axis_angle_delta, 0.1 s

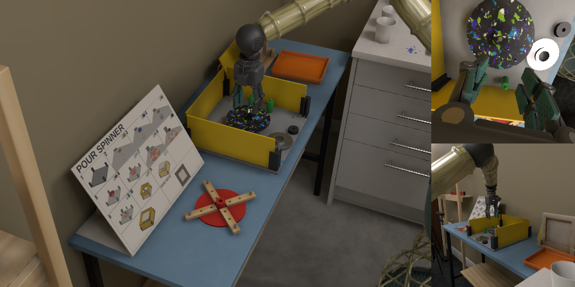R 788 -27 145, 0 1 -100, -99 15 0, 56. Base. Camera 331 1327 1173, 30 -71 -64, -92 -38 -1

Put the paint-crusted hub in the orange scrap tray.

position: 1.0 -4.1 -0.9; rotation: -0.09 -0.04 1.00 5.0
